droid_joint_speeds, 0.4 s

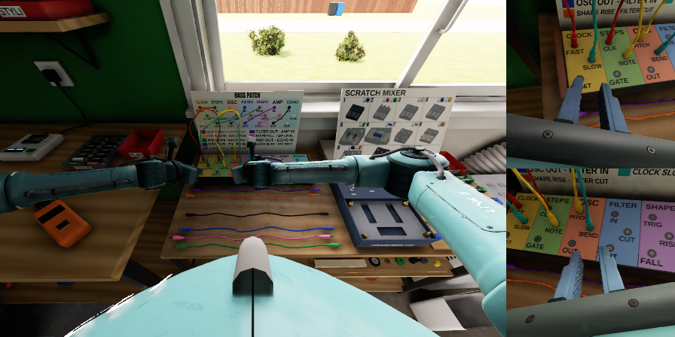R joints 72 18 -98 98 23 -66 77, 538 28 113, 71 21 -67, 33 -94 6, 21. L joints 75 56 -102 113 24 -45 67, 538 202 113, 72 -19 -67, -32 -94 -7, 21. Torso joints 371. Base. Head 0 46. Camera 109 0 560, 70 0 -72, 0 -100 0

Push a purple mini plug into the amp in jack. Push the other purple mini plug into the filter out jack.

[0.27, 0.24, -0.09, 0.19, 0.71, -0.02, -0.70, 0.81, 0.39, -0.05, -0.23, 0.03, 0.79, -0.21, -0.84, 0.81, -0.003, 0.000, 0.000, 0.000, 0.00, 0.00]
